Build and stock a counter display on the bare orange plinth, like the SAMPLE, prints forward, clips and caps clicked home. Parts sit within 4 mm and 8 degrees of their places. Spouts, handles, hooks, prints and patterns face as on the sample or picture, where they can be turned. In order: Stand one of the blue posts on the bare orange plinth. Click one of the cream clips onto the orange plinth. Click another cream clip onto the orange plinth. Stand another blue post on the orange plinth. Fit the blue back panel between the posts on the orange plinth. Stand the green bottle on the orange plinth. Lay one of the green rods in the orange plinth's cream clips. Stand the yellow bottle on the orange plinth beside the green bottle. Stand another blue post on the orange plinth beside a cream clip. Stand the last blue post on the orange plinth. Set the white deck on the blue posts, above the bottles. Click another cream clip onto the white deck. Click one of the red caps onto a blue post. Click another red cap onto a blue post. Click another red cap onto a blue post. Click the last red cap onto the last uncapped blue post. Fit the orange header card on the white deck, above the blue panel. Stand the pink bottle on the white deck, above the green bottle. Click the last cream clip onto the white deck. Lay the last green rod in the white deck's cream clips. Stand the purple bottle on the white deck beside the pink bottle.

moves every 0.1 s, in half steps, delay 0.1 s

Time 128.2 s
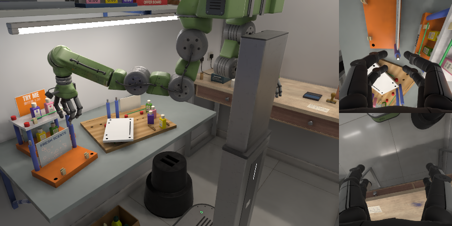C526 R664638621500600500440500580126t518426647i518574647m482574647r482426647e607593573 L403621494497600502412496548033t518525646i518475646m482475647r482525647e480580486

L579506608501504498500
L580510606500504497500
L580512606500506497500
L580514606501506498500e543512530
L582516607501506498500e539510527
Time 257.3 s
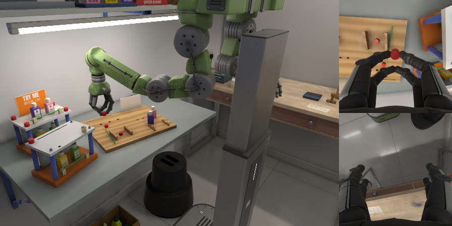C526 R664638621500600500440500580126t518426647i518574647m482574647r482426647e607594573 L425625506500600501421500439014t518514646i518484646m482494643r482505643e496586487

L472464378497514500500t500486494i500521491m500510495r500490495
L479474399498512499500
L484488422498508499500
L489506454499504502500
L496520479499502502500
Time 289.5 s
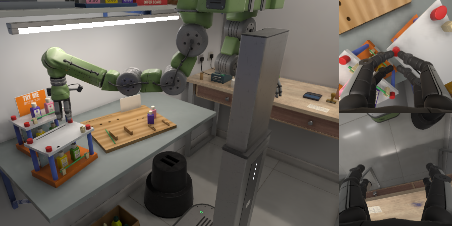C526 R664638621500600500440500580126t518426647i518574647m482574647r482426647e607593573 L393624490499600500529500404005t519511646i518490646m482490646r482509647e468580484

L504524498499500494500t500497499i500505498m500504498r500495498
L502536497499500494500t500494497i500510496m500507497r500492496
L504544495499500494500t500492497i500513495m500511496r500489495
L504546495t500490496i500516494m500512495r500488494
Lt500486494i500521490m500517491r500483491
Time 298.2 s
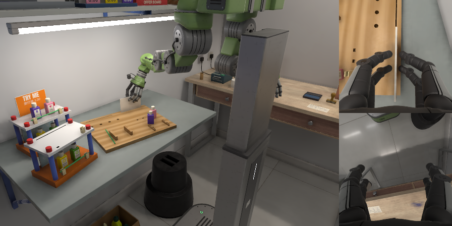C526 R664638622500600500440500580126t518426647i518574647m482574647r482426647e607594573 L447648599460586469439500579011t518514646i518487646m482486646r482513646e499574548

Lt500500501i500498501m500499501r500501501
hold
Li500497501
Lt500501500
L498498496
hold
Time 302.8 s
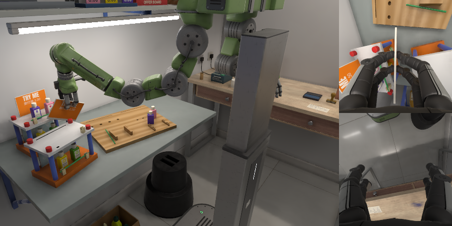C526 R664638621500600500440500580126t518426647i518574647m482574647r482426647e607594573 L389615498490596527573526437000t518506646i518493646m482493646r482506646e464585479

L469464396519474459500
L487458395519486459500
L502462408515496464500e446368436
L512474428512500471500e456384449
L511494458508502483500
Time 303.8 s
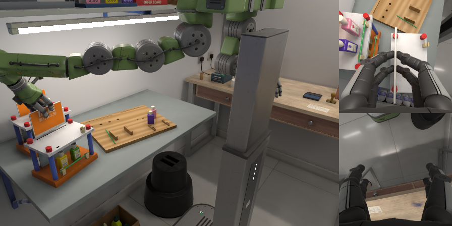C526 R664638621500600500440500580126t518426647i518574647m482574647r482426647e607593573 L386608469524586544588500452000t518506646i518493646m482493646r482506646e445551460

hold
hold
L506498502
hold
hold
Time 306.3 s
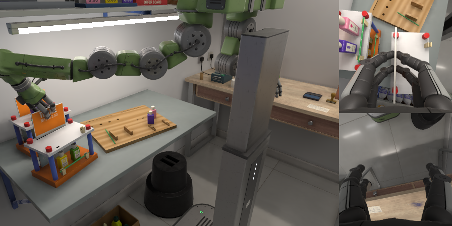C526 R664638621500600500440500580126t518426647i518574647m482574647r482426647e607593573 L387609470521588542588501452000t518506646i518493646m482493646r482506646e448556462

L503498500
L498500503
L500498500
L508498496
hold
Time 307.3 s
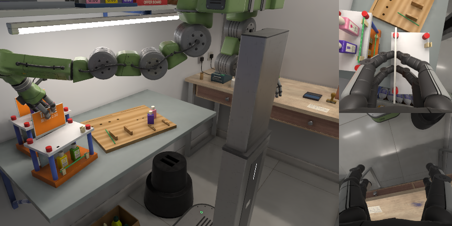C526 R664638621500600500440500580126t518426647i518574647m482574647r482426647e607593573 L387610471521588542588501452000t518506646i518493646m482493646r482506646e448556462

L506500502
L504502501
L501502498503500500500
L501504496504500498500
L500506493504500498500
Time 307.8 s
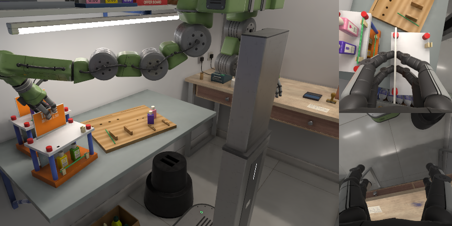C526 R664638621500600500440500580126t518426647i518574647m482574647r482426647e607593573 L387611471522588543588501452000t518506646i518493646m482493646r482506646e448556461

L501508496
L501510496503500500500
hold
hold
L503504500
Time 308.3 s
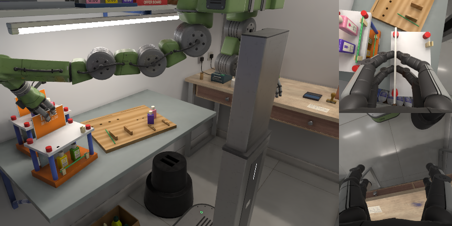C526 R664638621500600500440500580126t518426647i518574647m482574647r482426647e607593573 L386612470523586545588502452000t518506646i518493646m482493646r482506646e447556460

hold
Lt500480488i500531480m500531480r500470481
L504502498t500490495i500516492m500516492r500485492
L507500498t500501500i500501500m500501500r500499500
L507500498i500499500m500499500r500501500
Lt500501500i500498500m500499500r500501500
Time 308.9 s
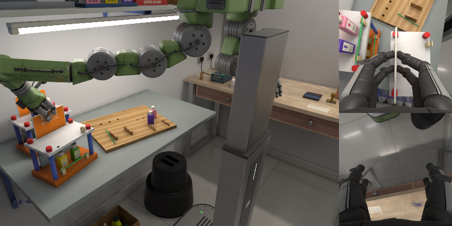C526 R664638621500600500440500580126t518426647i518574647m482574647r482426647e607593573 L387612469522587545588502452001t518508646i518492646m482491646r482508646e448556460

Lt500501499i500498499m500498499r500501499
Lt500503500i500497500m500497500r500503500
Lt500510500i500490500m500490500r500510500
Li500491501
L503496500500500500500m500493500
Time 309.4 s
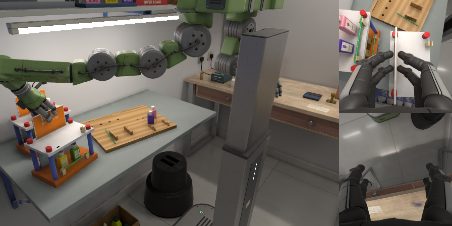C526 R664638621500600500440500580126t518426647i518574647m482574647r482426647e607593573 L387612469523586545588502452016t518516646i518484646m482484646r482515646e448557460

hold
Li500499500
hold
Lt500501500i500499500m500499500r500502500
L503484500t500506500i500494500m500494500r500506500
L503462500
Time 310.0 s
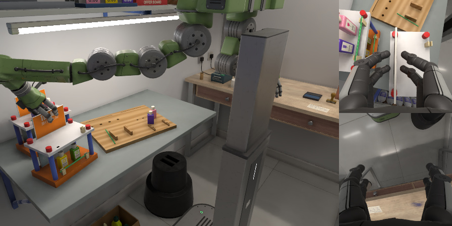C526 R664638621500600500440500580126t518426647i518574647m482574647r482426647e607593573 L387611469523586545588501452024t518520646i518480647m482480646r482520646e448556460

L503444500
L506438499
L514450495501508506500
L523470490501518516500
L540496487500532523500e548522506
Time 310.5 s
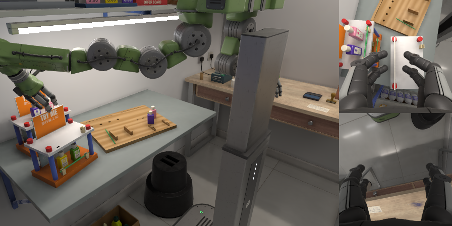C526 R664638621500600500440500580126t518426647i518574647m482574647r482426647e607593573 L389599468521588544585506447033t518525646i518475647m482475646r482524646e451548460

L556514485499546532500
L566528490499556537500
L573540503497562538500e585560524
L574548521496564535500e586564533
L570550543495562526500
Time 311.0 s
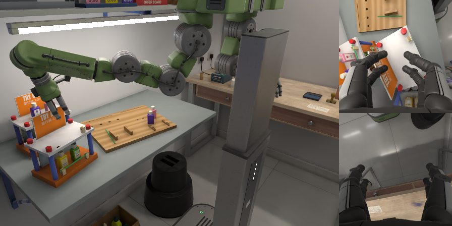C526 R664638621500600500440500580126t518426647i518574647m482574647r482426647e607594573 L405608467510594534544526414033t518525646i518475647m482475646r482524646e472563466

L565550567494560518500
L561552592494556511500
L557548611495550506500
L553540618496544505500
L554530621498542503500
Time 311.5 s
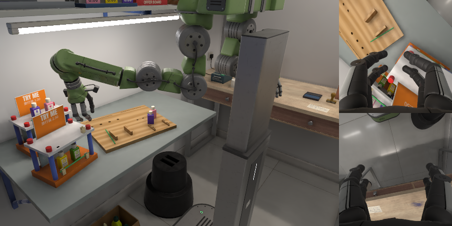C526 R664638621500600500440500580126t518426647i518574647m482574647r482426647e607594573 L421620492513596523495524403033t518525646i518475647m482475646r482524646e489573479

L554522621499540502500
L558516622500540503500
L563508618501542506500
L569502615500544510500
L575498612500546513500
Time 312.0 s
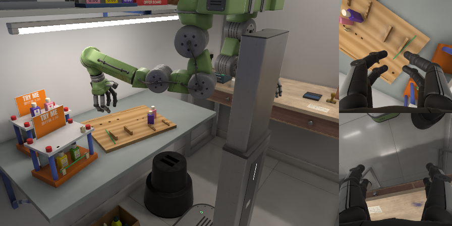C526 R664638622500600500440500580126t518426647i518574647m482574647r482426647e607594573 L437624524515598515457520412033t518525646i518475647m482475646r482524646e499579489

L582496607500548513500
L585498603499548514500
L587504601499548514500
L591514599498546513500
L590524596494544511500
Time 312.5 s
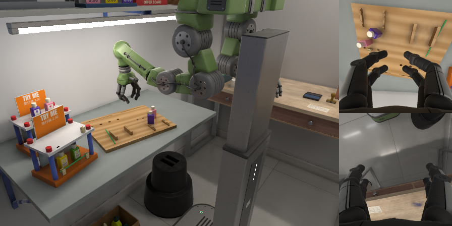C526 R664638622500600500440500580126t518426647i518574647m482574647r482426647e607594573 L460625552507600507422510439033t518525646i518475647m482475646r482524646e509583496

L590532593494544511500
L585538587496540509500
L574544574495532506500
L554542554498524503500
L531538529499514502500
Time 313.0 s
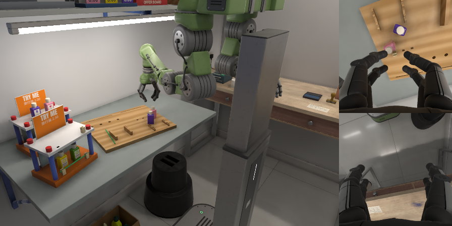C526 R664638622500600500440500580126t518426647i518574647m482574647r482426647e607594573 L480635573500600500405500468033t518525646i518475647m482475646r482524646e513588505

L513530512500506500500
L503516502
hold
hold
hold
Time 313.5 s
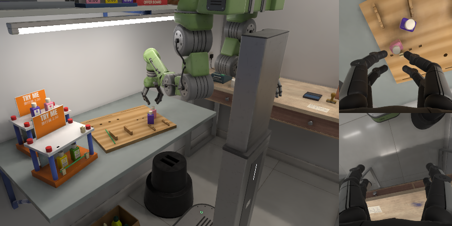C526 R664638622500600500440500580126t518426647i518574647m482574647r482426647e607594573 L482639575500600500405500470033t518525646i518475647m482475646r482524646e513590506

L500500497
hold
L496500495
L496500495
hold
L498500496
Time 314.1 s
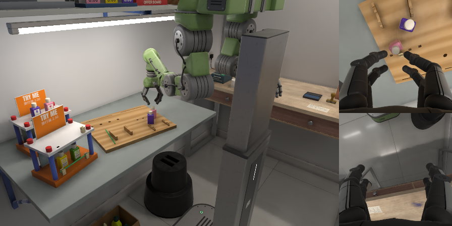C526 R664638622500600500440500580126t518426647i518574647m482574647r482426647e607594573 L482640575500600500405500470033t518525646i518475647m482475646r482524646e513590506

L500500497
hold
L500506497i500502500m500501500r500499500
L501518496t500494499i500510498m500509498r500491498
L501528496t500498500i500503500m500502500r500498500
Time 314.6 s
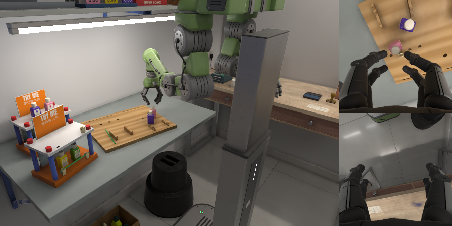C526 R664638622500600500440500580126t518426647i518574647m482574647r482426647e607594573 L481641575500600500405500470032t518524646i518476647m482475646r482524646e513591506

L500530497t500495499i500507498m500507498r500493498
L500520497t500489497i500516495m500516495r500484495
L501508498t500501501i500498501m500499501r500502501
Li500494502
Lt500505502i500491503
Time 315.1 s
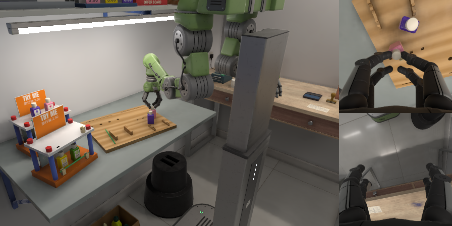C526 R664638622500600500440500580126t518426647i518574647m482574647r482426647e607594573 L482646575500600500405500470018t518519646i518484645m482486644r482514644e514593505

Lt500501501i500498501m500497502r500503502
Lt500495500i500505500m500504500r500496500
Lt500494500m500505500r500495500
Lt500494500i500506500m500506500r500494500e500522500
Lt500494500i500505500m500505500r500495500e500522500
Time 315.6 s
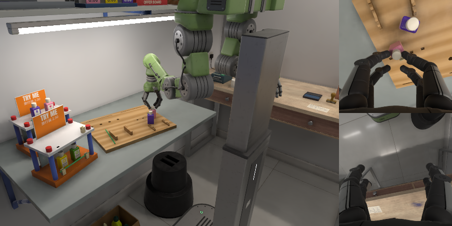C526 R664638622500600500440500580126t518426647i518574647m482574647r482426647e607594573 L482646575500600500405500470018t518517647i518483647m482483647r482517647e514594506

Lt500499500i500501500m500505500r500495500
Lt500495498i500507497m500505498r500495498
L500500497t500490495i500516493m500512494r500488494
Lt500484493i500522490m500518491r500482491
Li500522490
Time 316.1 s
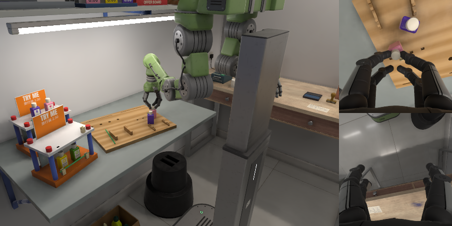C526 R664638622500600500440500580126t518426647i518574647m482574647r482426647e607594573 L482646575500600500405500470014t518515647i518485646m482493644r482507644e513595506

Lt500484493i500523490
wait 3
L500496497
L496482495500498500500
L490468493500492500500
L473460482502478501500
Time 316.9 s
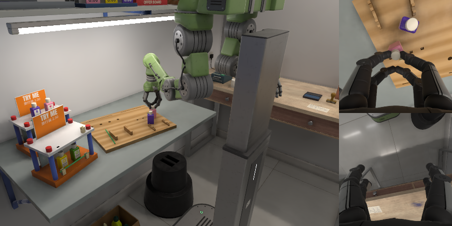C526 R664638622500600500440500580126t518426647i518574647m482574647r482426647e607594573 L481644575500600500405500469013t518515647i518485646m482494643r482506643e513594506

L451456465503460502500
L426456449503440502500
L408456435504424501500
L402460423504416501500
L405462417503414500500
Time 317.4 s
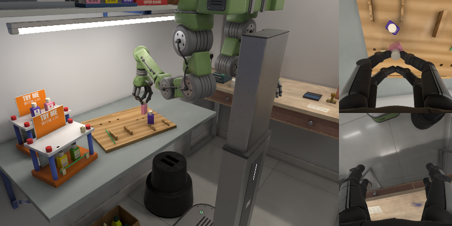C526 R664638622500600500440500580126t518426647i518574647m482574647r482426647e607594573 L463633563498600503432501427013t518515647i518485646m482494643r482506643e508592501

L409464411503412500500
L413464406500412500500e474476478
L418464403500412500500e478466476
L423464399502410501500e478472476
L428464393502410504500
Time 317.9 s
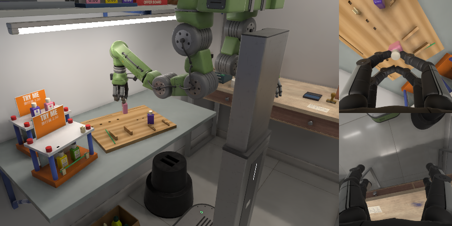C526 R664638622500600500440500580126t518426647i518574647m482574647r482426647e607593573 L440623539497600503507503400013t518515647i518485646m482494643r482506643e501586495

L432462391502410507500
L437464387504408508500
L443468386508406509500e483496469
L448468383510406507500
L454468382509408504500e479488469
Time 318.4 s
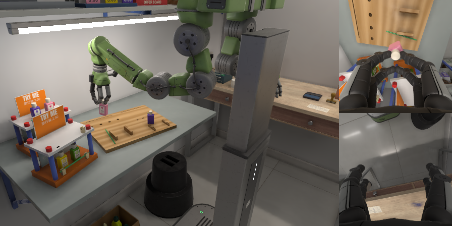C526 R664638622500600500440500580126t518426647i518574647m482574647r482426647e607593573 L423614509489599503580511441013t518515647i518485646m482494643r482506643e496585487

L456468379509406502500e470480467
L460470377508406496500e462472464
L466474376508410489500e456458462
L471480383506416485500e455448461
L478488403501432486500e460454467
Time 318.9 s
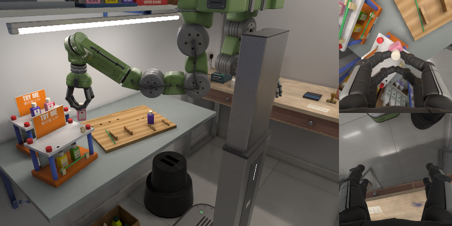C526 R664638621500600500440500580126t518426647i518574647m482574647r482426647e607593573 L412607477492600502597508522013t518515647i518485646m482494643r482506643e485576477

L486498429500450487500e469466474
L493512460499472492500e482488484
L499520482498488496500e495504494
L504514495497496500500e501508498
Le503504500
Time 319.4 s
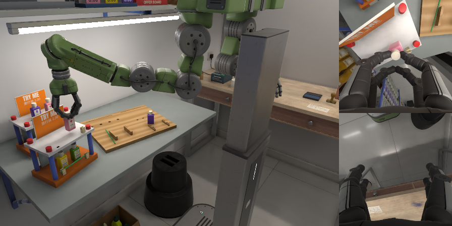C526 R664638621500600500440500580126t518426647i518574647m482574647r482426647e607593573 L409609463501600501585499553013t518515647i518485646m482494643r482506643e481572473

L502498501
hold
L500500500
L500506500
L502512501
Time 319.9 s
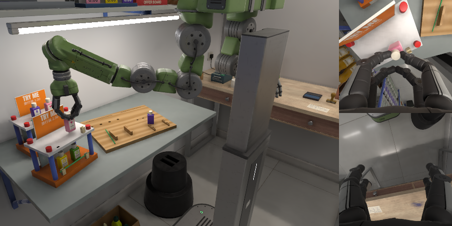C526 R664638621500600500440500580126t518426647i518574647m482574647r482426647e607593573 L409609464500600500585500553013t518515647i518485646m482494643r482506643e481573474

L502516501
L502514501500502500500e502502501
L500508500
L501502498500500500500
hold
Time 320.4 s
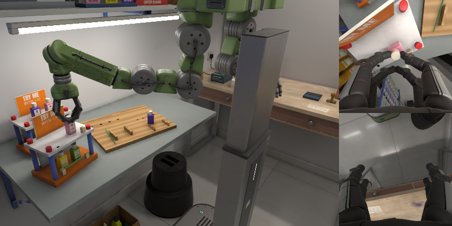C526 R664638621500600500440500580126t518426647i518574647m482574647r482426647e607593573 L409612464500600500585500552013t518515646i518485646m482494643r482506643e481574474

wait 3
L503500500
hold
L503500500
hold
hold
Lt500492497i500512496m500506498r500494498
Lt500499500i500501500m500501500r500499500
Lt500501500i500499500m500499500r500501500
Lt500502500i500499500m500499500r500501500
Lt500502499i500498499m500498499r500502499
Lt500503500i500498500m500497500r500503500
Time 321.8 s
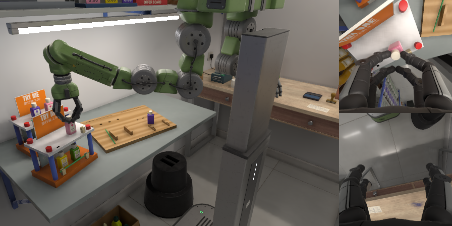C526 R664638621500600500440500580126t518426647i518574647m482574647r482426647e607593573 L409613464500600500585500552018t518517647i518483647m482492643r482508643e482574474

Lt500505500i500495500m500491502r500509502
Lt500504500i500496500m500490502r500510502
Lt500502500m500490503r500510503
Li500499500
Lm500496501r500504501
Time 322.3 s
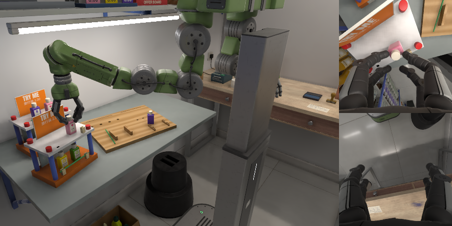C526 R664638621500600500440500580126t518426647i518574647m482574647r482426647e607593573 L409613464500600500585500552027t518521647i518479646m482481646r482519646e482574474

hold
hold
L501478498m500499500
L502458501500502500500
L504456508500510503500
L505468519501520506500
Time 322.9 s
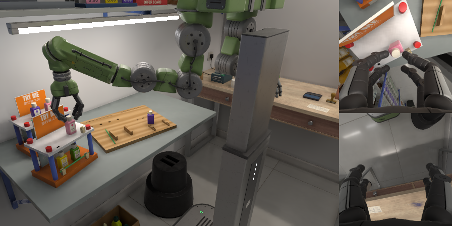C526 R664638621500600500440500580126t518426647i518574647m482574647r482426647e607593573 L409607465500600500586500551027t518521647i518478647m482479646r482521646e482570474

L508482539500540510500
L512492560498560516500
L518504579495582519500
L523512593493596520500
L527518601488602516500
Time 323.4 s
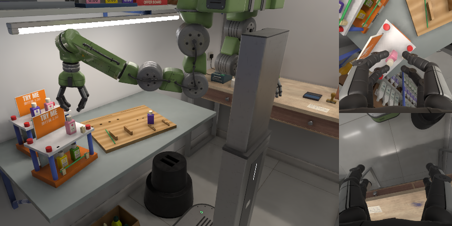C526 R664638621500600500440500580126t518426647i518574647m482574647r482426647e607593573 L412605480487599501599513500027t518521647i518478647m482479646r482521646e492575480

L529520600485604514500
L532520600484606508500
L536520595483606502500
L540520593482606497500
L544522594484606495500
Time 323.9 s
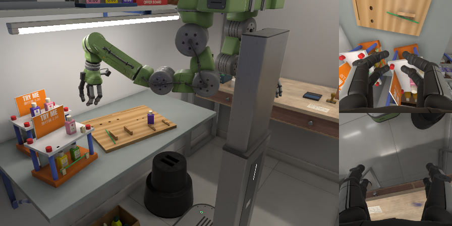C526 R664638621500600500440500580126t518426647i518574647m482574647r482426647e607593573 L420610507481598503554513417027t518521647i518478647m482479646r482521646e501579487

L550524593485606494500
L555524590488606493500
L562526587489606494500
L569532585491608496500
L573536583492608497500
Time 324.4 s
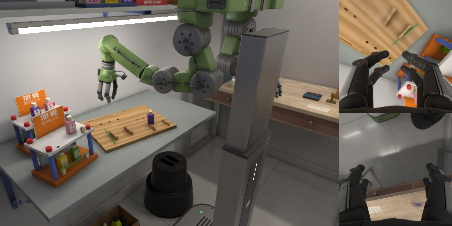C526 R664638622500600500440500580126t518426647i518574647m482574647r482426647e607593573 L435617532489599504460499408027t518521647i518478647m482479646r482521646e505580493

L577538584494608498500
L581542582493608500500
L583546583494608501500
L583548583496608499500
L583554586494608498500
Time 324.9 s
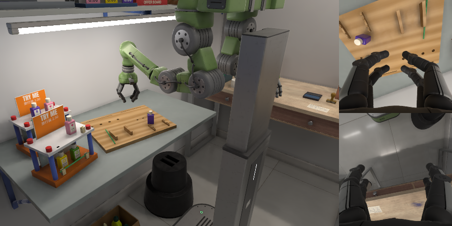C526 R664638622500600500440500580126t518426647i518574647m482574647r482426647e607593573 L456628555494600504401495485027t518521647i518478647m482479646r482521646e511582497

L580556586494608498500
L577562584494604498500
L566564572497590498500
L551564559498570496500
L531556536500544497500
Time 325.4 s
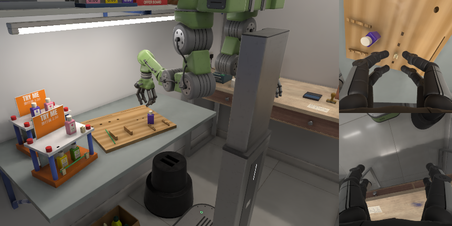C526 R664638622500600500440500580126t518426647i518574647m482574647r482426647e607593573 L477645576499600500428499569027t518521647i518478647m482479646r482521646e512585508

L514546515501520498500
L502526501503506500500
L500508497
hold
hold
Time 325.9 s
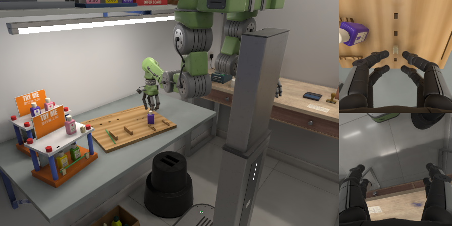C526 R664638622500600500440500580126t518426647i518574647m482574647r482426647e607593573 L480653580500600500439500579027t518521647i518478647m482479646r482521646e512587510

hold
hold
L497498498
hold
L498498496
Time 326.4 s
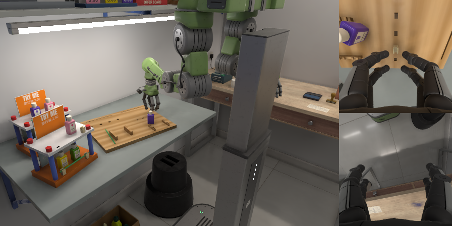C526 R664638622500600500440500580126t518426647i518574647m482574647r482426647e607593573 L479653580500600500439500579027t518521647i518478647m482479646r482521646e511587510

hold
hold
hold
R500494497 L501510498t500498500i500502500m500501500r500499500
L502526497t500494498i500509497m500508498r500492498
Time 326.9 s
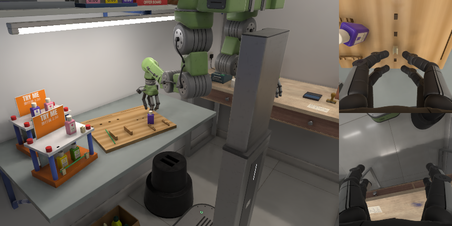C526 R664638622500600500440500580126t518426647i518574647m482574647r482426647e607593573 L479654580500600500439500579026t518521647i518479647m482479646r482521646e511588510

L501534496t500498500i500502500m500502500r500498500
L500532497t500494498i500509497m500509497r500491497
L500518497t500502501i500497501m500498501r500502501
L500506497
Lr500505502
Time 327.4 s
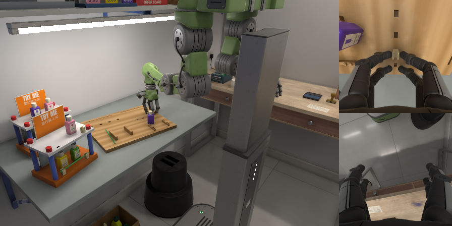C526 R664638622500600500440500580126t518426647i518574647m482574647r482426647e607593573 L479660580500600500439500579019t518518646i518483646m482483646r482516646e511590510

Li500498501
hold
hold
L501500496
L501502496
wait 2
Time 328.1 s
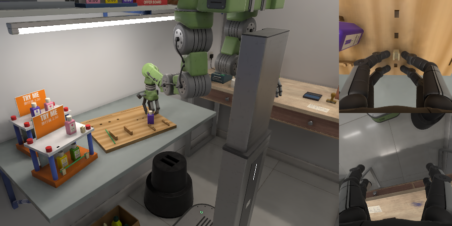C526 R664638622500600500440500580126t518426647i518574647m482574647r482426647e607593573 L479660580500600500439500579022t518519647i518481646m482482646r482519646e512591510

L501498498
hold
Lt500495500i500505500m500504500r500495500
hold
Lt500495500i500505500m500504500r500495500
Lt500495500i500505500m500504500r500495500
Lt500495500i500505500m500504500r500495500
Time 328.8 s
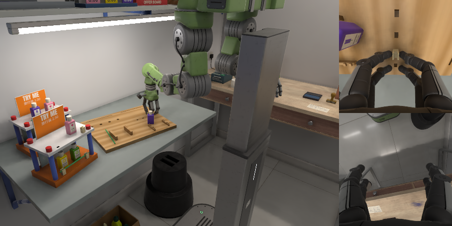C526 R664638622500600500440500580126t518426647i518574647m482574647r482426647e607593573 L480660580500600500439500579012t518514647i518486647m482486646r482514647e512590510

Lt500497500i500502500m500504500r500495500
Lt500501500i500500499m500505500r500495500
Lt500501499i500500499r500495500
Lm500505500r500495500
Lm500505500r500496500
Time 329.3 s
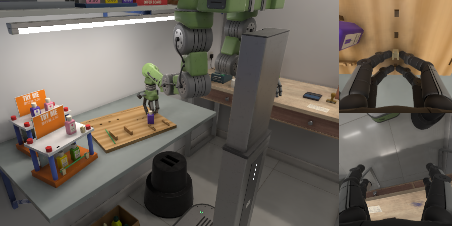C526 R664638622500600500440500580126t518426647i518574647m482574647r482426647e607593573 L480660580500600500439500579012t518514647i518486647m482492647r482507647e512590510

Lt500499499i500502499m500501499r500498499
Lt500489496i500515494m500514493r500485492
Lt500479490i500528485m500527483r500472482
Lt500474486i500536478m500534476r500465475
hold
